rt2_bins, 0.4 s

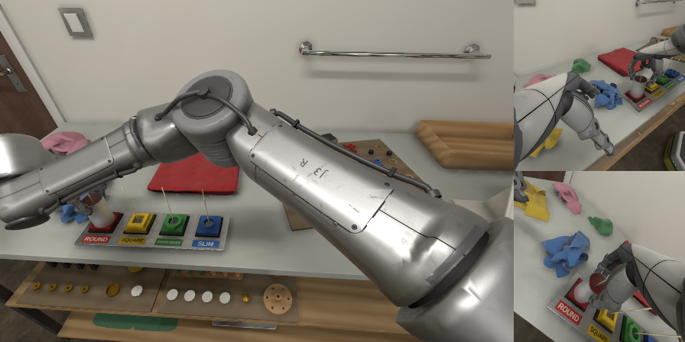R 634 270 99, 0 -1 -100, 99 -17 0, 43, tips 14 20 134, 25 80 135, 7 79 136, -11 47 60. L 640 491 146, -26 -43 -87, -85 53 0, 104, tips 9 10 133, 25 -112 135, 7 -113 135, -11 -113 131. Base. Head -15 40. Camera 138 -17 536, 74 -20 -64, -26 -97 0

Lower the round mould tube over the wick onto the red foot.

0 128 128 128 128 128 128 135 125 116 130 129 135 129 128 136 129 128 128 128 128 128 128 128 128 128 0 128 128 128 128 128 128 128 128 128 128 128 128 128 128 128 128 128
